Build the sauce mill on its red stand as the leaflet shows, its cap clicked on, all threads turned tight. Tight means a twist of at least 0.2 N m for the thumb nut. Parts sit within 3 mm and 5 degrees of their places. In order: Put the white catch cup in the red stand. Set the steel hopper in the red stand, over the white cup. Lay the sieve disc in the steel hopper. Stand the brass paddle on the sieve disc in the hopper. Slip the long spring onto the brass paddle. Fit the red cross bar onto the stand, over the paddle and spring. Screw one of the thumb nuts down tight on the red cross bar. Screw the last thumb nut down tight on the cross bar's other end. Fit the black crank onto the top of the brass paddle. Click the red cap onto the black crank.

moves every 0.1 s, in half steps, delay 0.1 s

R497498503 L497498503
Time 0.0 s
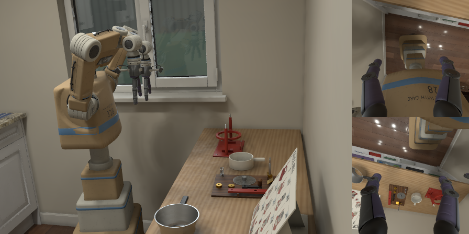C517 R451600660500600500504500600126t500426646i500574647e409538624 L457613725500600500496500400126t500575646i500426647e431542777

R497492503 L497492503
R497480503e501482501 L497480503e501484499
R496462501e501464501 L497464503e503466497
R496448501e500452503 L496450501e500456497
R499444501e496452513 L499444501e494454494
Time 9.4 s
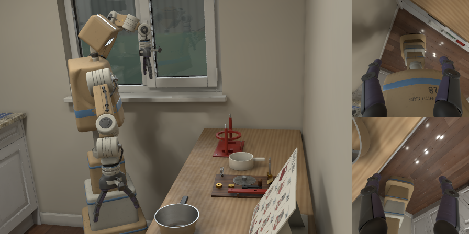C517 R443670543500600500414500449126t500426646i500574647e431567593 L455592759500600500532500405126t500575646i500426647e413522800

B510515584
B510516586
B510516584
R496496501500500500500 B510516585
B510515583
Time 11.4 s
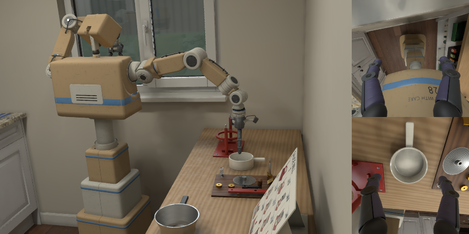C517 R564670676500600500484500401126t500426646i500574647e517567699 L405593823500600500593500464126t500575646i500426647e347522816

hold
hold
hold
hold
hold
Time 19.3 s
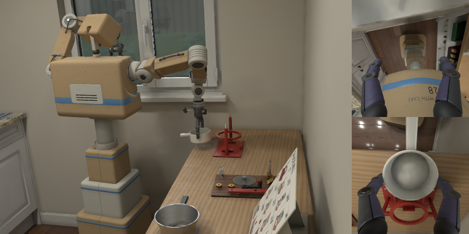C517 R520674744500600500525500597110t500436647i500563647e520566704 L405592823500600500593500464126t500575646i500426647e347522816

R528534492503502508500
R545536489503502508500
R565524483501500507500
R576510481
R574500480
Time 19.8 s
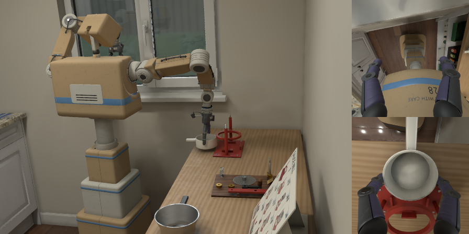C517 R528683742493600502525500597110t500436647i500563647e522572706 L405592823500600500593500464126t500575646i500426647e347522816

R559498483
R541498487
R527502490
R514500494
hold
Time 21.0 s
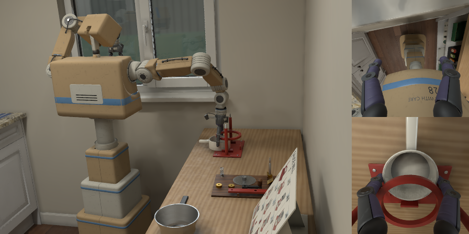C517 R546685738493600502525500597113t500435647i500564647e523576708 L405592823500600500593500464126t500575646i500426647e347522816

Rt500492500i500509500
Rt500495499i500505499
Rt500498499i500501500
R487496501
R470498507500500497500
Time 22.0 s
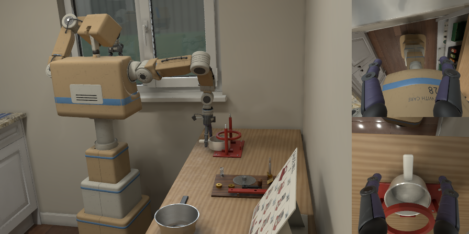C517 R528686744499600500525500597126t500426646i500573647e523574707 L405592823500600500593500464126t500575646i500426647e347522816

R432498570
R459498572
R493498566
R522498543
R540496514
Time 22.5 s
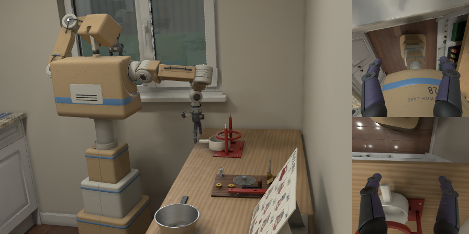C517 R518686760500600500525500597126t500426646i500573647e526590715 L405593823500600500593500464126t500575646i500426647e347522816

R545496495
R550496487
R547496487
R540496489
R527496493
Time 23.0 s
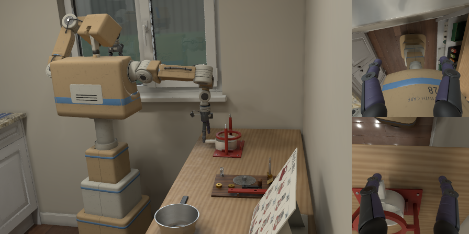C517 R531686761500600500525500597126t500426646i500573647e526590715 L405592823500600500593500464126t500575646i500426647e347522816

R510496496
R500496497
hold
hold
hold
R483488503
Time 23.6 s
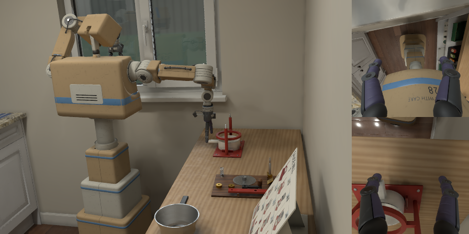C517 R533686760500600500525500597126t500426646i500573647e526589714 L405592823500600500593500464126t500575646i500426647e347522816

R470476501
R479460476
R496448442
R506446407500502500500
R510452385e456388442
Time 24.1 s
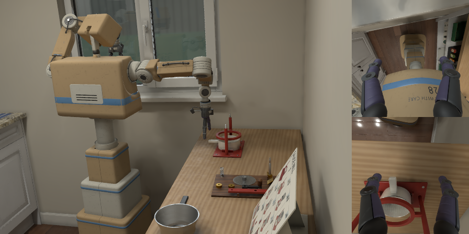C517 R530677753500600500525500597126t500426646i500573647e524580710 L405592823500600500593500464126t500575646i500426647e347522816

R513458374500502500500
R513466371500504500500
R513478371
R515490370500504500500
R515498367500504500500
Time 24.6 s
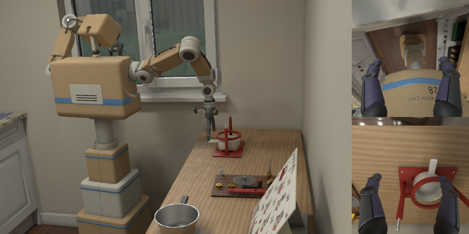C517 R534670719501600500528500596126t500426646i500573647e511555697 L405593823500600500593500464126t500575646i500426647e347522816

R513500371
R512498378499502501500
R510496394500504500500
R506498418
R503498443
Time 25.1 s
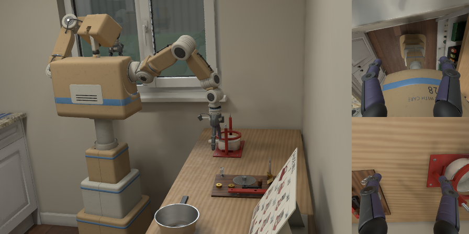C517 R538670691500600501531499595126t500426646i500573647e504552690 L405592823500600500593500464126t500575646i500426647e347522816

R502498467
hold
hold
hold
R497496500 B499498497
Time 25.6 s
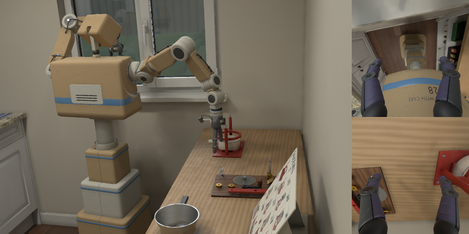C517 R539670683500600501531499595126t500426646i500573647e504553688 L405593823500600500593500464126t500575646i500426647e347522816

B496493488
B491486476
R500500494500500500500 B486479464
B481473452
B478468443
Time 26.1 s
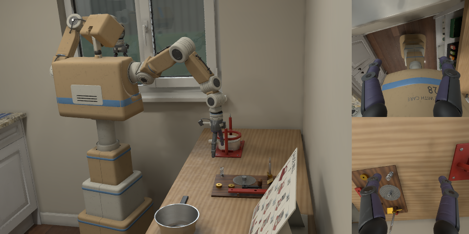C517 R537670664501600500539500592126t500426646i500573647e503554676 L415593815500600500590500456126t500575646i500426647e355522813

B475464436
B473461431
B473462431
B473462432
B474464436
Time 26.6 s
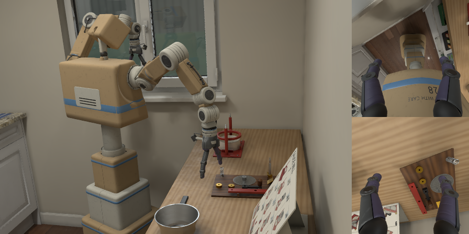C517 R523670611500600500560500580126t500426646i500573647e493553632 L441592786500600500577500436126t500575646i500426647e381522800

B478468444
B481473452
B486479463
B491487476
hold
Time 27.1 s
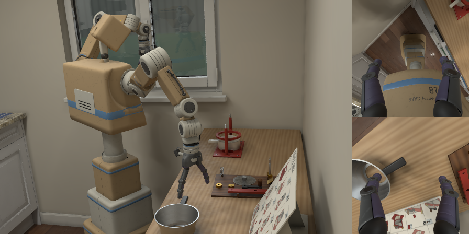C517 R504670574501600500573499568126t500426646i500573647e477553598 L454592761500600500564501423126t500575646i500426647e400522784

hold
hold
hold
hold
hold
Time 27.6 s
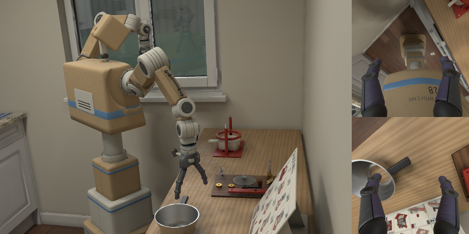C517 R503670573501600500573500568126t500426646i500573647e475553595 L455593761500600500564500423126t500575646i500426647e401522783

hold
hold
R490498487
R482500470
R473502453500502500500
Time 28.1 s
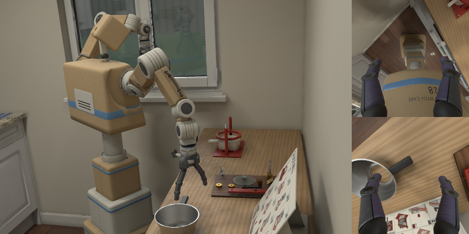C517 R503670572500600500573500568126t500426646i500573647e475554595 L455593761500600500564500423126t500575646i500426647e401522783

R468502439500504500500
R459504428
R455504421500502500500
R459504425500504500500
R463502435
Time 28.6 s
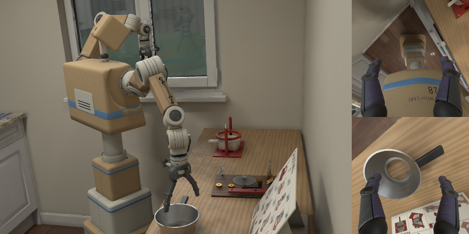C517 R494672555500600500575500566126t500426646i500573647e473559591 L455592761500600500564500423126t500575646i500426647e401522783

R472504449497502500500
R480506466
R490504484
hold
hold
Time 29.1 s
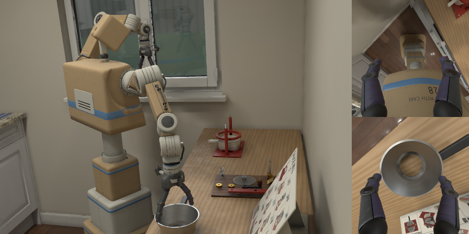C517 R488674543500600500576500565126t500426646i500573647e471567589 L455592761500600500564500423126t500575646i500426647e401522783

hold
R496496501t500498499i500502499
Rt500491495i500509495
Rt500481488i500519489
R499498501t500477483i500525484
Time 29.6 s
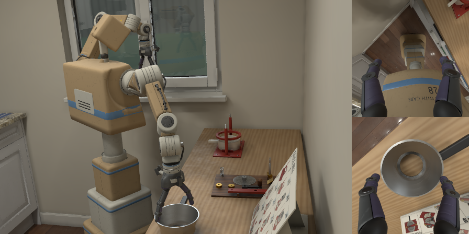C517 R488673543500600500576500565126t500421643i500578645e471567589 L455592761500600500564500423126t500575646i500426647e401522783

Rt500481485i500521486
Ri500513490
hold
hold
hold
R500512503t500505504i500494503
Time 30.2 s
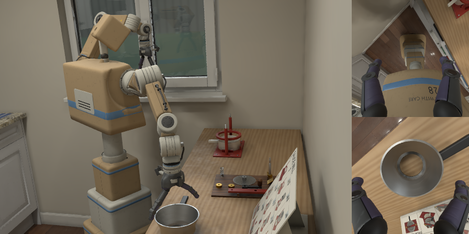C517 R488674543500600500576500565126t500398626i500601629e471567589 L455592761500600500564500423126t500575646i500426647e401522783

R501526504500498500500
R501534504i500495503
R500530503i500498501 L497498500
R499518501t500504503i500494504e497526494
Rt500501500i500499500
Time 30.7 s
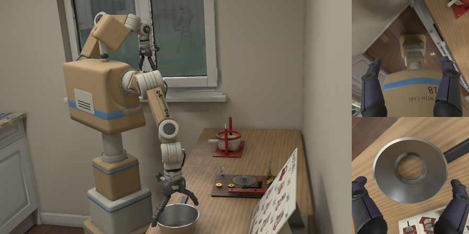C517 R489680544500600500575500566126t500403630i500594633e472572588 L455592761500600500564500423126t500575646i500426647e401522783

Rt500502501i500501499
Rt500500501i500503498
R497498503t500503503i500495504
Rt500503503
Rt500505504i500495503
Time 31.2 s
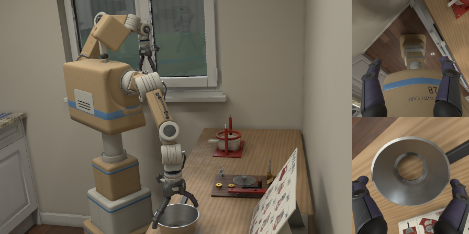C517 R489681543500600500575500566126t500406633i500593634e471573587 L455592761500600500564500423126t500575646i500426647e401523783

Rt500505504i500494504
Rt500505504i500495504
Rt500505504i500496503
Rt500505504i500501500
R497496500t500506504i500501499
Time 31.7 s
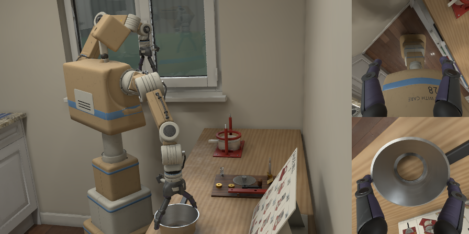C517 R489681544500600500575500566126t500413638i500586640e471573587 L455592761500600500564500423126t500575646i500426647e401523783

Rt500505502i500490505
Rt500514506i500470511
Rt500525508i500453512
Rt500528509i500449511
R497496500t500529509
R497480500
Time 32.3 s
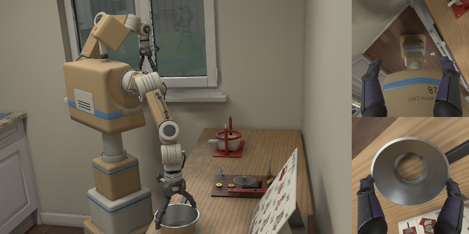C517 R489681544500600500575500566126t500417641i500583641e471573587 L455593761500600500564500423126t500575646i500426647e401523782

R499462507500498500500
R508454534500492500500
R522456565500484500500
R534460593500478500500
R541464609501472499500
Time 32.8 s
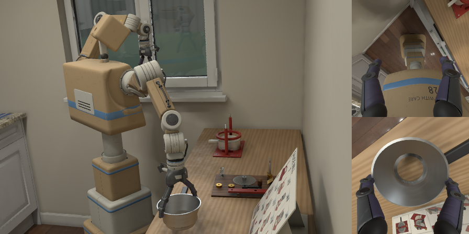C517 R492673552500600499570501571126t500417641i500583641e471563590 L455592761500600500564500423126t500575646i500426647e401522783

R545464616503470500500
R541466612503472500500
R538470603503474500500
R531474588501478499500
R524478567501482499500
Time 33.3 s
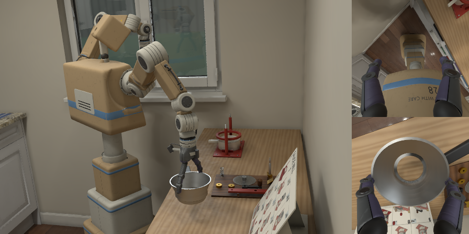C517 R503665581500600499550501587126t500417641i500583641e475548597 L455593761500600500564500423126t500575646i500426647e401522782

R515482550503488500500
R507490524503494500500
R501494507
hold
hold
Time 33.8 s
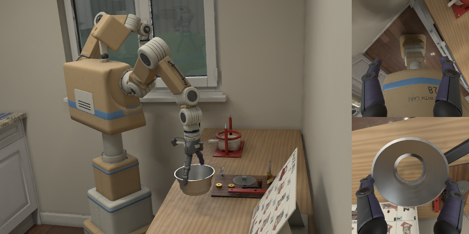C517 R507663589500600500543500590126t500417641i500583641e476545600 L455592761500600500564500423126t500575646i500426647e401522782

hold
hold
B501499504
B504498515
R499496501 B509497532
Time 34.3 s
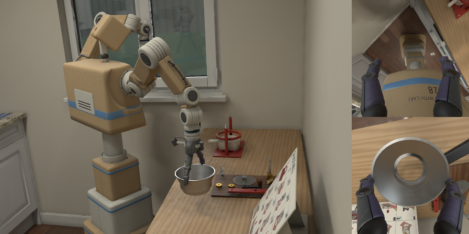C517 R508663590500600500542500591126t500417641i500583641e477545600 L455592761500600500564500424126t500575646i500426647e401522782

B514495548
B517494559
B519494566
B520493569
B519493566
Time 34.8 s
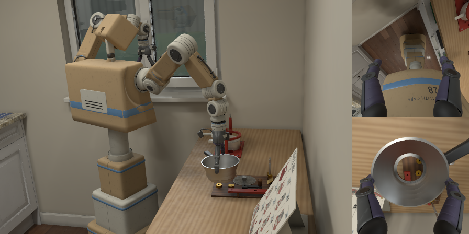C517 R537663616500600500524500597126t500417641i500583641e502545617 L452593773500600500578500438126t500575646i500426647e395523783

B517494560
B514496548
B509497533
B504498515
Ri500450510
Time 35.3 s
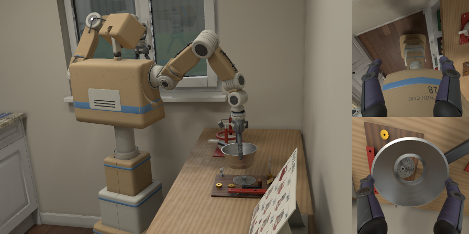C517 R558663643500600500506500600126t500417641i500583641e525545640 L447593783500600500588500452126t500575646i500426647e388522783

hold
hold
hold
R499486518500496500500
R497476537500492500500
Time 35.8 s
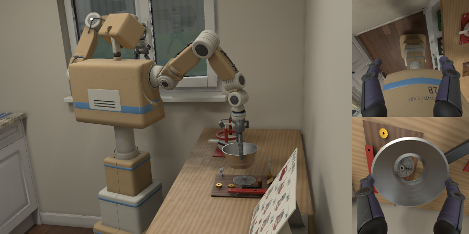C517 R559663643500600500506500600126t500417641i500582641e526545641 L447592782500600500588500452126t500575646i500426647e389522783

R496464558500486500500
R494454576500482500500
R495444595500476500500
R498440606503474500500
R495438615503472500500e504482527
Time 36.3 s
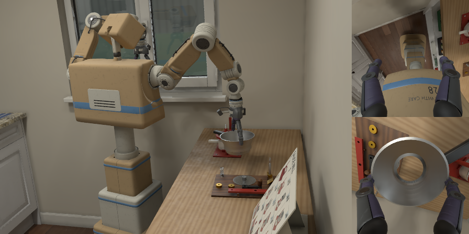C517 R558654659500600499492501600126t500417641i500582641e526539647 L447593783500600500588500452126t500575646i500426647e389522783

R494436616501472501500e513506507
R497434616501472501500e525520503
R498438617503472500500e534510528
R498452620503472500500e539496560
R495468626503470500500e541492584
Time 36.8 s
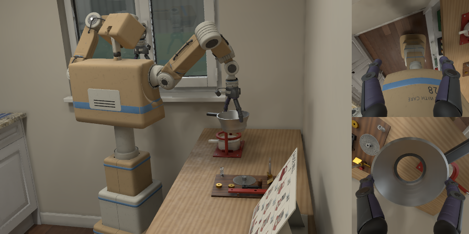C517 R558637693500600499465501594126t500417641i500582641e530537653 L447592782500600500588500452126t500575646i500426647e389522783

R497482630503470500500e541494598
R497494627503470500500e541504601
R497498616503472500500e535512592
R495498600503476500500e527516581
R495496578503480500500e521518561
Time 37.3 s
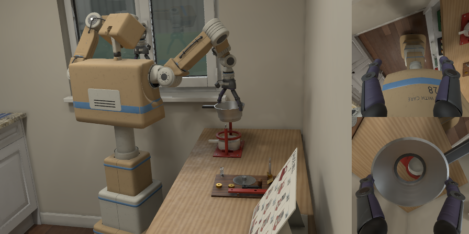C517 R558635725500600498442501582126t500417641i500582641e540537677 L447593783500600500588500452126t500575646i500426647e389522783

R496496555504486499500e515516541
R497496528e508510520
R499494510503498500500
hold
L496498499
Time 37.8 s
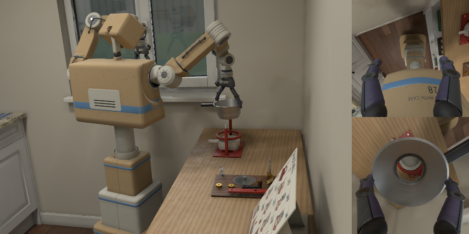C517 R558635735500600500436500577126t500417641i500582641e543539687 L447592782500600500588500452126t500575646i500426647e389522782

R496498499
R493514499500498503500
R490532499500496506500
R493554499
R496570499
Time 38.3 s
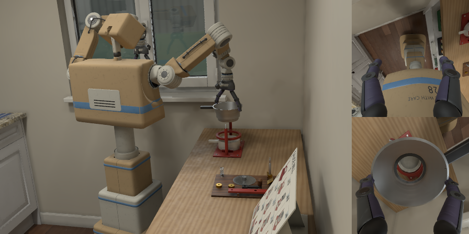C517 R558639735498600500435499576126t500417641i500582641e545541688 L447592783500600500588500452126t500575646i500426647e389522783

R497576497
R496570499
R497558500
R497544500
R496534499
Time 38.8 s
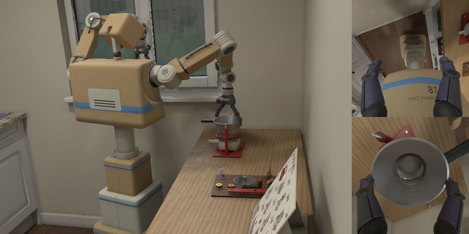C517 R557658735497600499435499576126t500417641i500582641e550551694 L447592783500600500588500452126t500575646i500426647e389522783

R497524497
R497514500
R497502500
hold
hold
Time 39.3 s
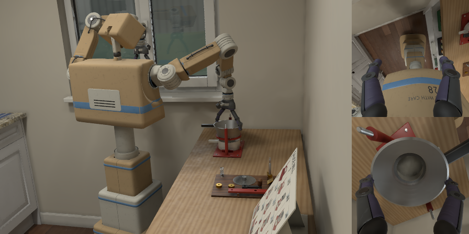C517 R557665735498600500435499576126t500416640i500582641e552555696 L447592782500600500588500452126t500575646i500426647e389522783

R499496499
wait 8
R497496500500500500500t500514506i500476508
Rt500500499i500500501
Rt500498499i500502499
Rt500496497i500504497
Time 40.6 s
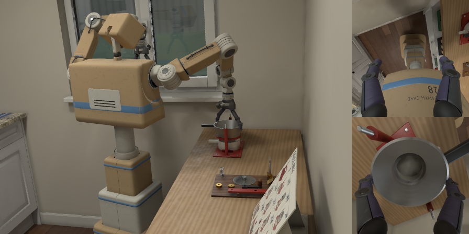C517 R558665735498600499435499576126t500415639i500584641e552555696 L447592782500600500588500452126t500575646i500426647e389522783

Rt500490492i500510492
Rt500487489i500515489
Rt500492493i500510493
Rt500497498i500504497
R497488497t500501501
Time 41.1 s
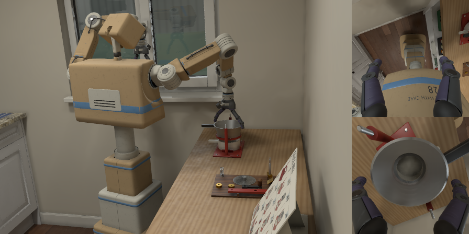C517 R558665735497600500435499576126t500402629i500595633e552555696 L447592783500600500588500452126t500575646i500426647e389522783

R496470499
R496448493t500511509i500488508
R497428480500504500500t500511509i500488508
R500432449500512500500t500511509i500488508
R502454408499520499500t500512508i500488508
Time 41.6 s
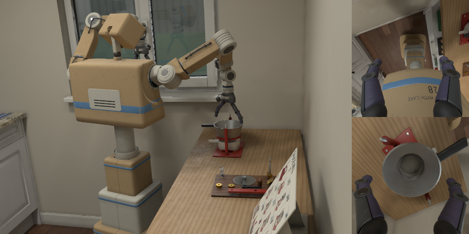C517 R558655733498600500435499576126t500411637i500588638e550550690 L447592783500600500588500452126t500575646i500426647e389522783

R503476378499526499500t500512507i500489506
R505486368499528499500t500511505i500488505e478516375
R503490370497528500500t500509502i500487502e462504391
R502492368497528500500t500506501i500487501e447486406
R501504370496528499500t500504500i500488500
